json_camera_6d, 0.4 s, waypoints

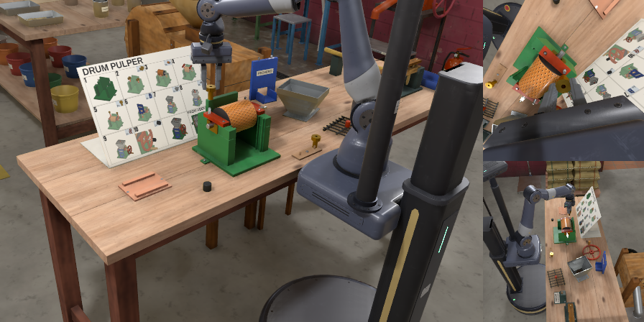R -90 -223 1427, -5 86 51, -98 6 -19, 27. Base. Camera 775, 6 -86 -51
{"arm": {"position": [-0.090, -0.223, 1.427], "rotation": [0.196, 0.513, -0.836, -0.980, 0.062, -0.191], "gripper": 0.027}, "base": [0.000, 0.000, 0.000]}

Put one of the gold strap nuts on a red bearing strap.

{"arm": {"position": [-0.094, -0.209, 1.435], "rotation": [0.193, 0.514, -0.836, -0.980, 0.056, -0.192], "gripper": 0.000}, "base": [0.000, 0.000, 0.000]}
